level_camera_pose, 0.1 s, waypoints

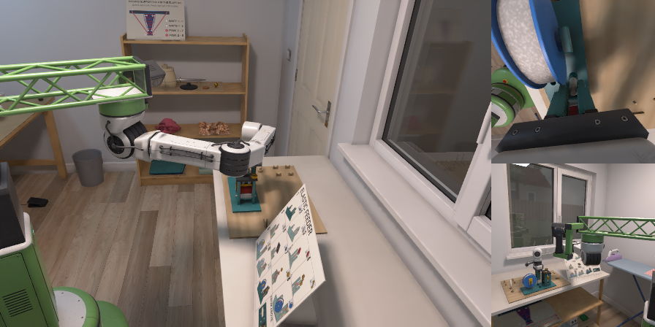R 42 767 1290, 0 100 0, 99 0 12, 21. Base. Camera 1659, 2 47 88, 100 -3 0
R511692573500600500599500512021 B500500500

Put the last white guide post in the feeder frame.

R511686573500600500599500512021
